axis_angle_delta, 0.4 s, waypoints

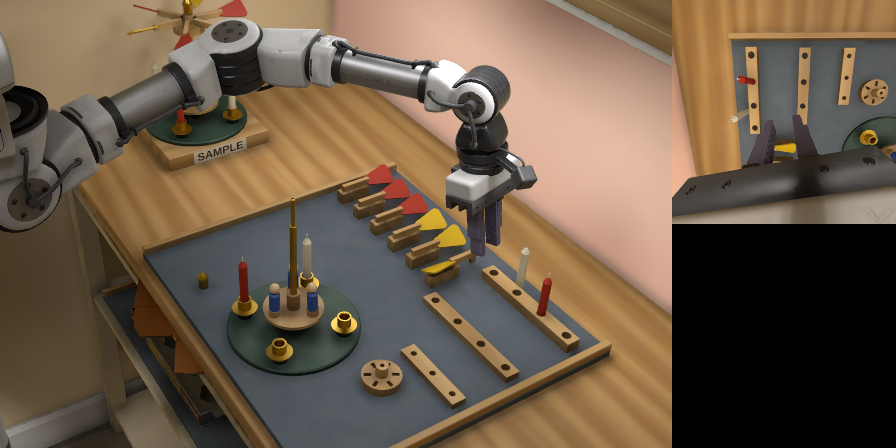R 815 -289 154, 3 -19 -98, -97 -24 1, 25. Base. Camera 69 -1061 973, 43 67 -60, 85 -52 2

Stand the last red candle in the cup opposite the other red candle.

position: 6.8 -5.6 -0.8; rotation: -0.34 -0.15 0.93 10.7
base: 0.0 0.0 0.0
